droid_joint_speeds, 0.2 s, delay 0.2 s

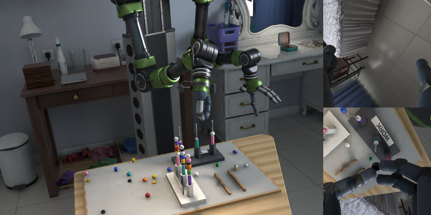R joints -7 8 114 -34 -97 -132, 520 -228 180, 1 0 -100, -60 80 0, 1, tips 0 -10 130, 12 11 132, -12 6 130. L joints 0 -18 119 -2 -100 -3, 437 224 68, 66 0 -76, -75 6 -65, 126, tips 0 75 145, 12 -74 147, -12 -74 147. Torso joints 641. Base. Camera 1346 -957 670, -77 52 -37, 59 81 -9

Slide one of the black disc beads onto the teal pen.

[0.00, 0.00, 0.00, 0.00, 0.00, 0.00, 1.00, 0.000, 0.000, 0.000, 0.000, 0.000, 0.000, 0.000, 0.000, 0.000, 0.00, 0.00, 0.00, 0.00, 0.00, 0.00, 0.00, 0.000, 0.000, 0.000, 0.000, 0.000, 0.000, 0.000, 0.000, 0.000, 0.000, 0.000, 0.000, 0.00]
